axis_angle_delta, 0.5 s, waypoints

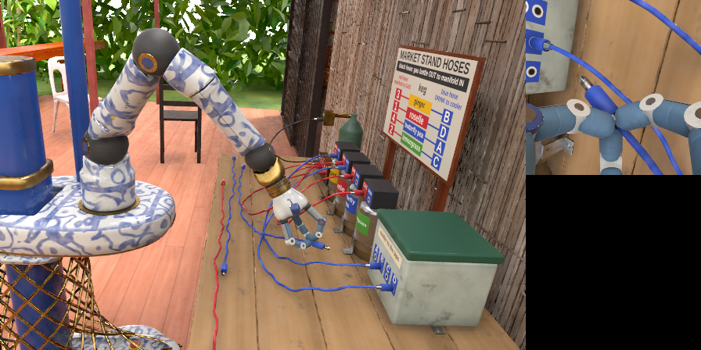R 600 -168 107, 57 -23 -79, -74 29 -61, 3, tips 0 -8 128, 11 4 132, -9 3 133. Base. Camera 404 -1018 606, 7 93 -36, 100 -4 7

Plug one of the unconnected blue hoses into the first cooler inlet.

position: 8.0 -1.1 -0.8; rotation: 0.01 -0.04 1.00 21.4; gripper: 0.0; thumb: 0.0 0.2 -0.1; index: -1.1 -0.5 -0.8; middle: 1.3 -0.5 -0.9
base: 0.0 0.0 0.0
